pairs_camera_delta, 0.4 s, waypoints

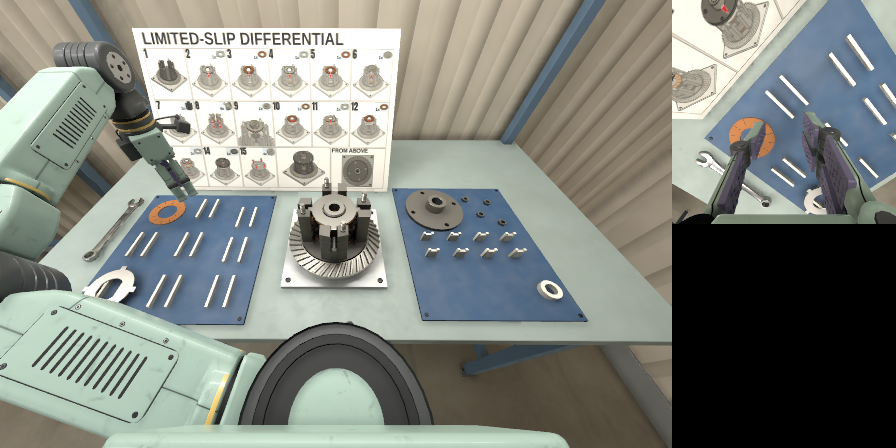R -381 -92 548, 1 65 76, 70 54 -47, 46. Base. Head 0 50. Camera 458, 0 -64 -77

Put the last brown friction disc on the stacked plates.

position x=-107 y=+12 z=+52 rotation rx=+0.3 ry=-0.6 rz=+0.5
